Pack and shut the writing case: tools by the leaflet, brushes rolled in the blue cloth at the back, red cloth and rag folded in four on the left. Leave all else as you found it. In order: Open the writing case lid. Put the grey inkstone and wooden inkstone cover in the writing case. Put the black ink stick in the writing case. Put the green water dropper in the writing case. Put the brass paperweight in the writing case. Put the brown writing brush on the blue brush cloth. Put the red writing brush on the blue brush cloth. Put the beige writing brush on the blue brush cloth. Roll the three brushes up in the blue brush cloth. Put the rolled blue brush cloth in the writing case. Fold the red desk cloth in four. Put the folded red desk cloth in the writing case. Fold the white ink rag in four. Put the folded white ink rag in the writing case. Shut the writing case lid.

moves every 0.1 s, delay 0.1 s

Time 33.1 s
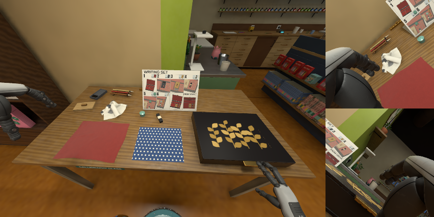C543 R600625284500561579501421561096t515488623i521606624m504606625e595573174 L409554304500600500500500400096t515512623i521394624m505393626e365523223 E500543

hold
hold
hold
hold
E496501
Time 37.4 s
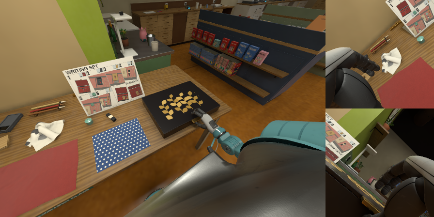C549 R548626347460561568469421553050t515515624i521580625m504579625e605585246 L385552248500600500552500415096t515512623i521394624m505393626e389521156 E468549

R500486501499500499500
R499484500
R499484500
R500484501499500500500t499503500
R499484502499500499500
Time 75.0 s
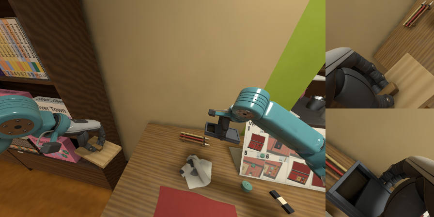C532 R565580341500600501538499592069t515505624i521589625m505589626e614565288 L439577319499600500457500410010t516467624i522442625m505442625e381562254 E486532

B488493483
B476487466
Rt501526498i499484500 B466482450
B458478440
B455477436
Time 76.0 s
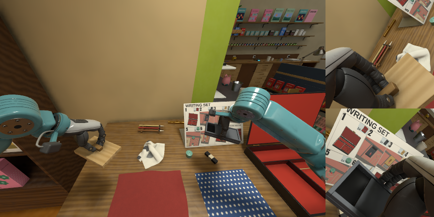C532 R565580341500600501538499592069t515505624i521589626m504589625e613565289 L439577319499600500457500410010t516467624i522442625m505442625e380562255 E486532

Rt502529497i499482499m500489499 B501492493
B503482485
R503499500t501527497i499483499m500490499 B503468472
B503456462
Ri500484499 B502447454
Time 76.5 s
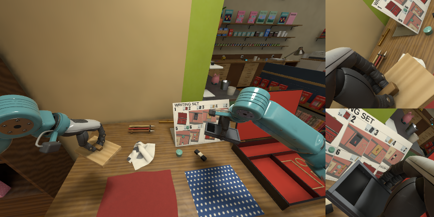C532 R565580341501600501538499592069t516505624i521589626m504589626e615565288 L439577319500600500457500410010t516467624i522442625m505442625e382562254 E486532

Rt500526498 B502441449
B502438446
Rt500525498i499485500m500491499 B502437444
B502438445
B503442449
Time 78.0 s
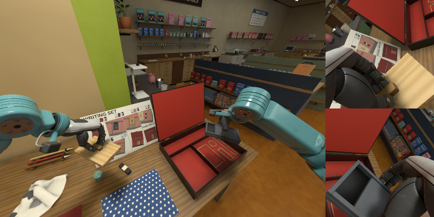C532 R565580341500600501538499592069t515505624i521589625m504589625e614565288 L439577319500600500457500410010t516467624i522442625m505442625e381562254 E486532

Ri499485500
Rt501525498m500490499
hold
hold
E493503
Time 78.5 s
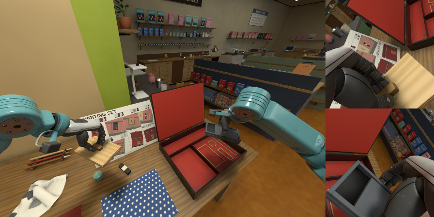C532 R565580341500600501538499592069t515505624i521589626m504590625e614565288 L439577319500600500457500410010t516467624i522442625m505442625e380562254 E486532

E472513
E444526
E425535
E426534
E448524
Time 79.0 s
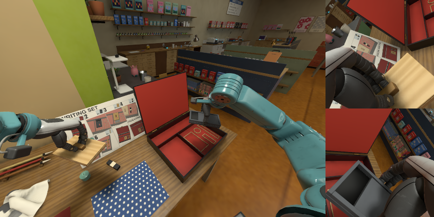C537 R543578352500600501520499598069t515505624i521589626m504590625e601563309 L424575307500600500475500403010t516467624i522442625m505442625e378560232 E475537

hold
hold
hold
hold
hold
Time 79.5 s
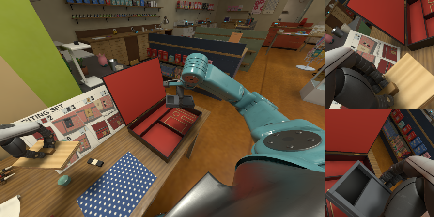C542 R520576359500600501502499600069t515505624i521589626m504590625e585562327 L411574293500600500493500400010t516467624i522442625m505442625e379558211 E465541

hold
R500503505500503500500e501497501
R501508511500506500500t501527497i500483499e502494501
R502513516499509500500e500494502
R502516519499511500500e500497502
R502520521499512500500t501526498e495502502
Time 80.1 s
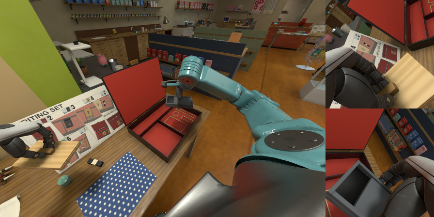C542 R521581364500600500512500599069t515505624i521589625m504589625e585560328 L411574293500600500493500400010t516467624i522442625m505442625e379558211 E465541

R501522521500513500500e492508502
R501524519499514500500
R501525518499514500500t501525498i499485500
R501526516499514500500
R502527514500514500500
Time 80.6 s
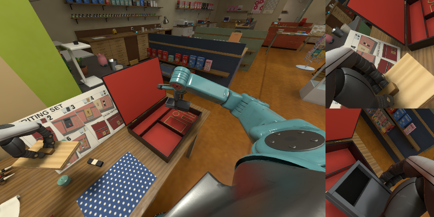C542 R522594374500600498536502593069t515505624i521589626m504589625e580564329 L411574293500600500493500400010t516467624i522442625m505442625e379558211 E465541

R501528511500514500500t501527498i500484500
R501529509500514500500
R500529506499513500500t501528497i500483499m500489499
R500530503499511500500t501530497i499481499
R500531500500506500500t502531496i499480499m500488499
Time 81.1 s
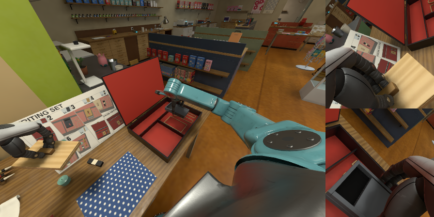C542 R522610379499600496558504581069t515505624i521589626m504589625e573572328 L411574293500600500493500400010t516467624i522442625m505442625e379558211 E465541

R501531500
R500530500e500508495
R500530500500500500500e499507495
R500528499e498508495
R500524499e497508495
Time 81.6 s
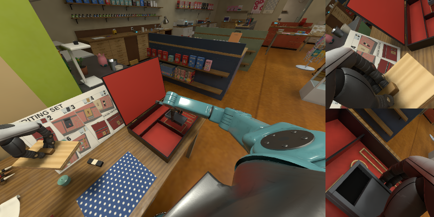C542 R522628380499600496561504579069t515505625i521589626m504589626e571578325 L411574293500600500493500400010t516467624i522442625m505442625e379558211 E465541

R500519499t501529496i500481499e497507497
R500513500e498504498
R499507500
R500501500t501528497i500482499m501489498
Rt501527497i500483499m500490498
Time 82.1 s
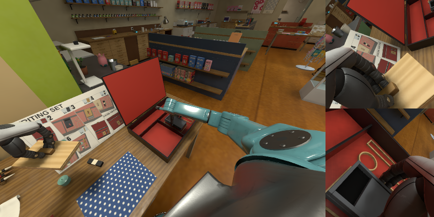C542 R522637380499600496561504579069t515505624i521589626m504589626e570581323 L411574293500600500493500400010t516467624i522442625m505442625e379558211 E465541

Rt500526498i499484500
Rt500524498i499485500m500491499
R500499500
R500500499
R500502498501500499500t501526498i500484499m500490499
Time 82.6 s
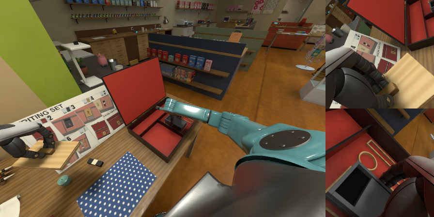C542 R522637380499600496561504579069t515505624i521589626m504590625e570581323 L411574293500600500493500400010t516467624i522442625m505442625e379558211 E465541

R500502498
R500502499501500499500t501527497i500483499
R500503499
R500503499501500500500i499484500
R500503500
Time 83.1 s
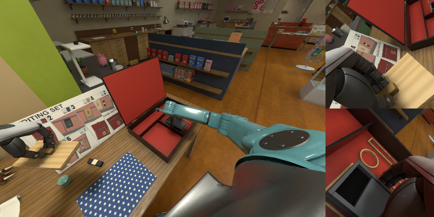C542 R522639379500600498561502579069t515505624i522589626m504589626e570582323 L411574293500600500493500400010t516467624i522442625m505442625e379558211 E465541

R500502500t501526498
R500502500
R500502500
R500503500t502527497i500483499
hold
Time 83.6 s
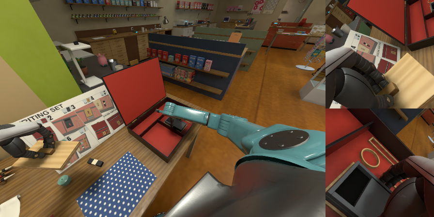C541 R522640379500600499561501579069t515505624i521589626m504589625e570583323 L411574293500600500493500400010t516467624i522442625m505442625e379558212 E465541

Rt502529497i500483499m501490499 Lt501478492i498515494
R500502499
Rt501525498i500486500m500491499
R500504499t500519499i500489500m500493499
Rt500506500i500496500m500498500
R500503499t500499500i500501500m500501500
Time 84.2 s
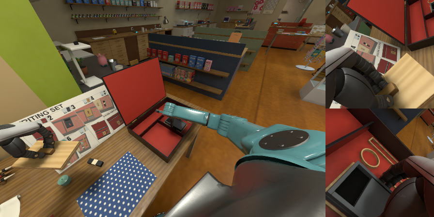C541 R522640380500600500561500579070t515504624i521589626m504589625e569583323 L411574293500600500493500400010t516467624i520442625m505442625e379558212 E465541

Rt500499500i500501500
Rt500499500i500502500m500502500
Rt500499500i500502500m500503500
Rt500495500i500505500m500506501
Rt500496500i500506500m500506501
Rt500498500i500505500
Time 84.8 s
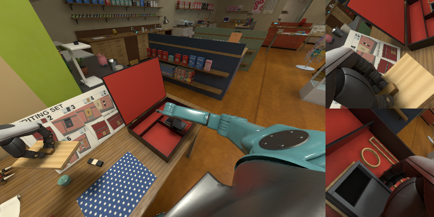C541 R522641379500600499561501579080t515499624i521594626m504594625e569583322 L411574293500600500493500400010t516467624i520442625m505442625e379558211 E465541

Rt500501500i500502500m500501500
Ri500498500m500498500
R500499500i500497500
Rt500502501i500499500m501500500
R500499500t500507501i500498501m500499500
R500499500t501500500i500499500m500499500
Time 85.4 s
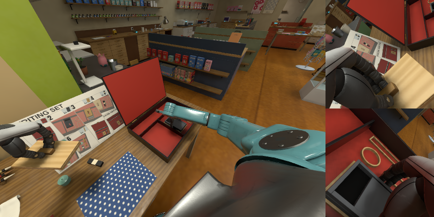C541 R522641379500600498561501579081t515499625i521596625m504595626e570583322 L411574293500600500493500400010t516467624i520442625m505442625e379558211 E465541

Rt500499500
R501499501
hold
R500500500
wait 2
R500497501
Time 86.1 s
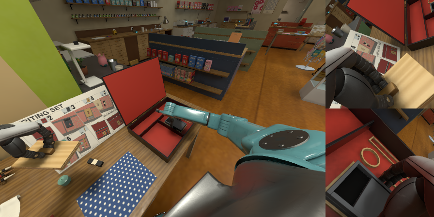C541 R522640379500600498561501579080t515499625i521594625m504594626e570583322 L411574293500600500493500400010t516467624i520442625m505442625e379558211 E465541

R501493501
R501489501
R501487501
R501486501
R501486501
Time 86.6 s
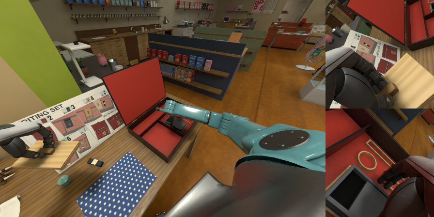C541 R523637380500600498561501579080t515499625i521594625m504594626e571581323 L411574293500600500493500400010t516467624i520442625m505442625e379558211 E465541

R500486501
R500486501
R500486500
R500486500
R500489500
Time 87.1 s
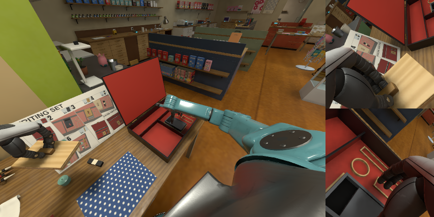C541 R523629380500600498561501579080t515499625i521594625m504594626e572579324 L411574293500600500493500400010t516467624i520442625m505442625e379558211 E465541

R500492500 Lt500478492
hold
hold
hold
R501493499500496500500 L503502500500501500500
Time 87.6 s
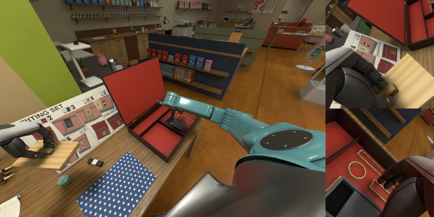C541 R523625380500600498561501579080t515499625i521594625m504594626e572578325 L411574293500600500493500400010t515467624i520442625m505442625e379558211 E465541

R502484498500493500500e511489503 L506504500500502500500
R504477498501490500500 L508505500500503500500
R504473497500488500500 L509506500500504500500
R505470496500486500500 L511508500500504500500
R506469496501485500500 L512508501500505500500
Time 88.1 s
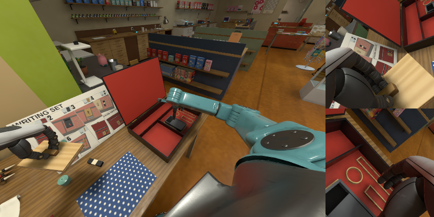C541 R524617379500600499550501587080t515499625i521594625m504594626e578573326 L414576293500600500488500401010t515467624i520442625m505442625e380560212 E465541

R507474495501483500500 L513508501500505500500
R507480495500483500500 L513508500500505500500
R508486494499483500500 L512509500500505500500
R508489493500483500500 L511508500500504500500
R507491492500483500500 L512508500500504500500
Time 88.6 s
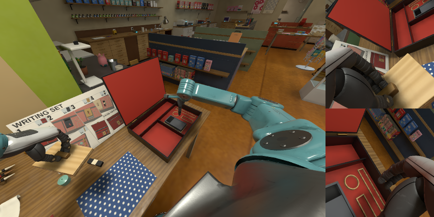C541 R528604376501600500522500598080t515499625i521594625m504594626e590562324 L420580293499600500480500402010t515467624i520442625m505442625e381562213 E465541

R507491492500483500500 L513508500500505500500
R507491491499483500500 L512508501500505500500
R506491490499483500500 L511508501500505500500
R506492489500483501500 L511508500500505499500
R506493488500483501500 L512509500500505499500
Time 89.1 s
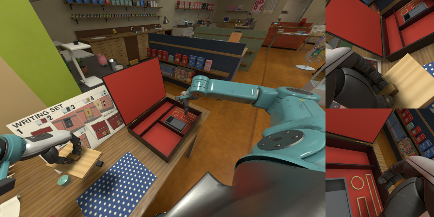C541 R531599372501600500490500599080t515499625i521594625m504594626e602549318 L427585293499600500471500404010t515467624i520442625m505442625e383565215 E465541

R506493487500483500500 L513508500500504500500
R506493487499483500500 L512508501500504500500
R506493486499483500500 L512508501500505500500
R505494485500483501500 L512509500500505500500
R505495484500483501500 L512508500500505500500t502479492i500514494
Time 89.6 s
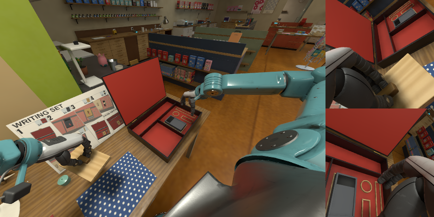C542 R535596365501600500459500591080t515499625i521594625m504594626e608530311 L433589294500600500463500407010t515467624i520442625m505442625e385568217 E465541

R505496483499483500500e504475486 L512508500500504500500
R505496483499483500500 L512508501500504500500
R505496483500483500500 L512508500500505500500
R505496481500483500500 L512508500500505500500t502477492
R504497480499482500500 L512508500500505500500
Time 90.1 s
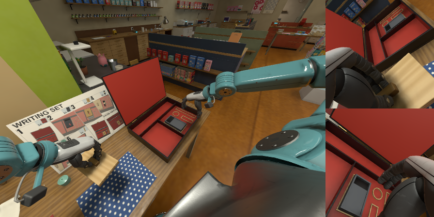C542 R537593356501600500433500574080t515499625i521594625m504594626e610515304 L440594294500600500455500411010t515467624i522443625m505442625e387571219 E465541

R505498480499483500500 L512508501500505500500
R505498480500483500500 L512508501500505500500
R505498479500483500500 L512508501500504500500
R505498478500483500500 L512508500500504500500
R504499479500483500500 L511508500500504500500
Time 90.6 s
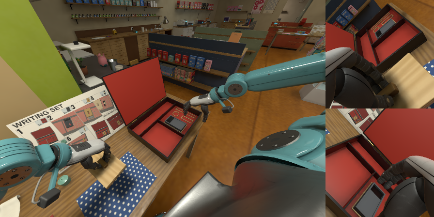C541 R540592345501600500413500550080t515499625i521594625m504594626e611507297 L446598294500600500448500415010t515467624i522442625m505442625e389574222 E465541

R503500481500485500500 L509507500500504500500
R502500484499488500500 L507506500500503500500
R502500488499491500500 L506504500500502500500
R501500494500495500500
R501500498 L501500500500501499500t503478492i499513495
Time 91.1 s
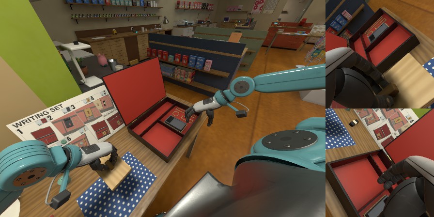C541 R541591336500600500404500528080t515499625i521594625m504594626e615512292 L451601294500600500443500418010t515467624i522442625m505442625e391576223 E465541

L500500500
L500500500500500500500
hold
hold
B501495500
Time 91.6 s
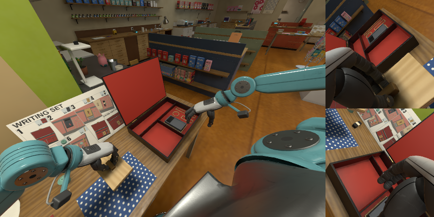C541 R541591335500600500404500526080t515499625i521594625m504594626e615512291 L451602294500600500442500418010t516467624i522442625m505442625e391576223 E465541

B504487501
B507477502
B509468503
B511460504
B513453504
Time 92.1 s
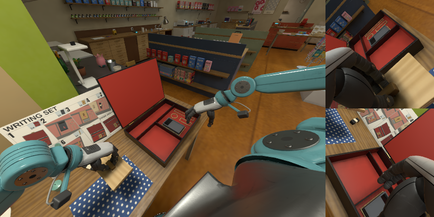C541 R542591335500600500404500526080t515499625i521594625m504594626e615512291 L451602294500600500442500418010t516467624i522442625m505442625e392576223 E465541

B515447505
B517442505
B518439505
B518436505
B518435506
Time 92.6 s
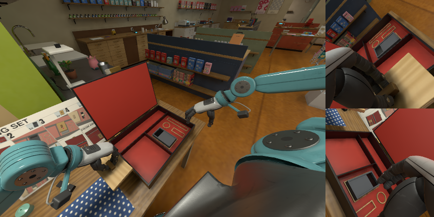C541 R542591335500600500404500526080t515499625i521594625m504594626e615512291 L451602294500600500442500418010t516467624i522442625m505442625e391576223 E465541

B518436506
B518438506
B517440505
B516445505
B514451504
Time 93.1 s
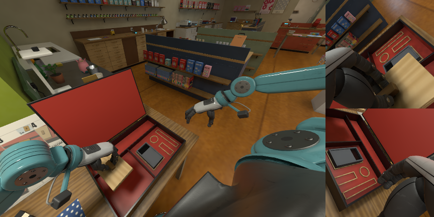C542 R542591335500600500404500526080t515499625i521594625m504594626e615512291 L451602294500600500442500418010t516467624i522442625m505442625e391576223 E465541

B512457504
B510465503
B507474502
B505482501
Lt504478492i498513495 B502491501
